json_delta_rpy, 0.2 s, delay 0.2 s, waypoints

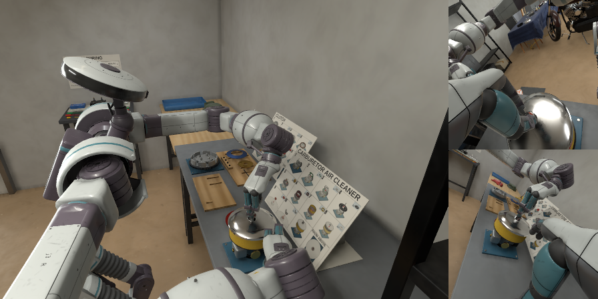R 449 -493 180, 11 23 -97, 45 86 25, 119, tips 21 -39 134, 30 155 135, 6 155 137. L 508 -268 198, -4 -5 -100, 76 65 -6, 1, tips 35 -44 152, 24 -76 154, 9 -56 78. Base. Camera 166 -925 774, 31 85 -43, 94 -34 -1

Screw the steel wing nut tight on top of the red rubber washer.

{"right": {"position": {"x": -1.1, "y": 0.9, "z": 0.9}, "rotation": {"roll": -0.2, "pitch": -0.2, "yaw": 0.5}, "thumb": {"thumb_x": 0.3, "thumb_y": -0.4, "thumb_z": -0.5}, "index": {"index_x": 0.6, "index_y": -0.4, "index_z": 0.5}, "middle": {"middle_x": 0.0, "middle_y": 0.0, "middle_z": -0.1}}, "left": {"position": {"x": -4.7, "y": 3.5, "z": -1.0}, "rotation": {"roll": 0.7, "pitch": 0.0, "yaw": 11.9}, "grip": 0.02, "thumb": {"thumb_x": -9.8, "thumb_y": 4.5, "thumb_z": 0.8}, "index": {"index_x": 0.2, "index_y": -0.2, "index_z": -0.5}, "middle": {"middle_x": -0.5, "middle_y": 0.5, "middle_z": 9.1}}, "base": {"forward": 0.0, "left": 0.3, "turn_left": 0.0}}
